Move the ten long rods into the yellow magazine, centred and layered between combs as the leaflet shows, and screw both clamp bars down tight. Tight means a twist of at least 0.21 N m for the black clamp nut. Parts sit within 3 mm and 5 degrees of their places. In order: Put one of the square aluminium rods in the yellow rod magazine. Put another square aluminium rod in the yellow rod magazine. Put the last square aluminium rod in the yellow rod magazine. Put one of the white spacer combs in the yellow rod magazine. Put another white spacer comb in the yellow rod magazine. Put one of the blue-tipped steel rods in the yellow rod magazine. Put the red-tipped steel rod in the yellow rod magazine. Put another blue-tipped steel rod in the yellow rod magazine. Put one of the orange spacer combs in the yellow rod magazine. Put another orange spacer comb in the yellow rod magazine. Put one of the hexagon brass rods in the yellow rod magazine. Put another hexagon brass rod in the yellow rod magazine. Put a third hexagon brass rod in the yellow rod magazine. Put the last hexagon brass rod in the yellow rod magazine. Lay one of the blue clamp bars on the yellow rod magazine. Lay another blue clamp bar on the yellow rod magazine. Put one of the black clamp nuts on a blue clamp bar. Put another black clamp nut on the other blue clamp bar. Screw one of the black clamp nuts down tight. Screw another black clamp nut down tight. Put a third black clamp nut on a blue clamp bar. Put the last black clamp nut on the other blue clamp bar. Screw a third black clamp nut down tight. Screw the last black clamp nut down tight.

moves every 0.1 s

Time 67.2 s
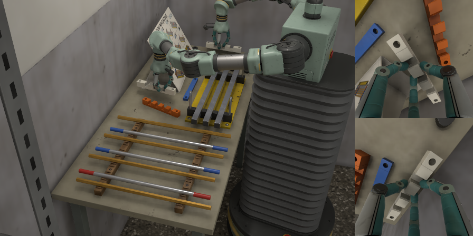C536 R562773803500600500529500596027t500477647i519512646m483511647e625688783 L482767683499600500452500412027t500523646i517489647m482489646e518706622

R500469479 L502472459500536500500
R499473469 L502479456500539499500
R498478462 L503480457500539499500
R498481459499500500500i491492496m509491494 L504480459500539499500
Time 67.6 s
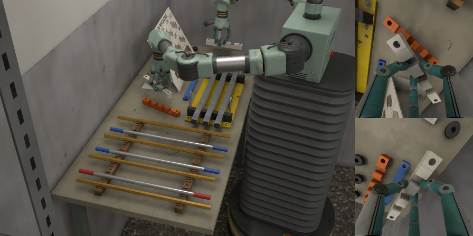C536 R561764791500600501529500596027t500477647i519512646m483511647e628682783 L482759667500600500416500446027t500523646i518489647m482489646e514699605

R498481458 L505479461500539500500i491509495m509508495
R498481458 L508479462500539500500
R498482457 L511479465500539500500
R498482458 L514480468500539499500
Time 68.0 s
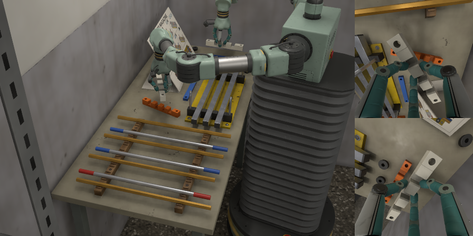C536 R560758776499600500529500596027t500477647i519511646m483511647e628678783 L485752654499600500400499493027t500523646i518489647m482489646e513692590

R498482458 L516480471500540500500
R498481458e486487494 L519480474500540500500
R498482458 L522479477500539500500
R498481458 L525479481500539500500
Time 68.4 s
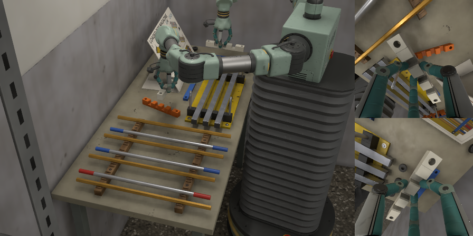C536 R558751761499600500529500596027t500477647i519511646m483511647e625673782 L492745645500600501409499542027t500523646i518489647m482489646e515685579

R498482458i492492496m509490495 L528480483499539499500
R498481458 L530480486499539499500
R498482458 L533479489500539499500
R498482459 L536479492500539500500
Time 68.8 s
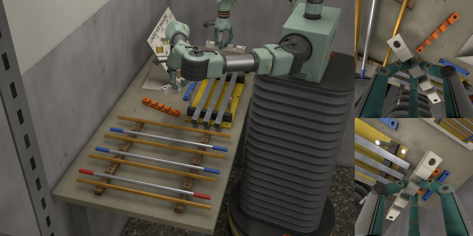C536 R557745746499600500529500596027t500477647i519511646m483510647e619669779 L503738640500600500441500581027t500523646i518489647m482489646e517679571

R498482459 L539479495500540500500m508509495
R499483461 L541480497500539500500
R499484463 L543480498500539499500
R499487467 L543481499500539499500
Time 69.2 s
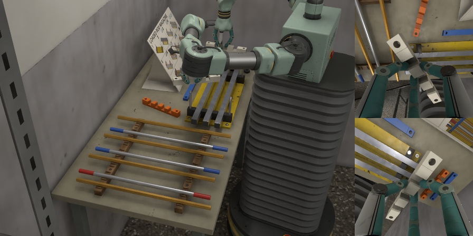C536 R556740732499600500529500596027t500477647i519511646m483510647e612666775 L518731639500600500488500599027t500523647i517489647m482489646e519673568

R499490472 L542485499500538499500
R500497479 L535502499500532500500
R500503485i493491496m508491495 L527520499500524500500
R501507491 L516531500500514499500i492509495
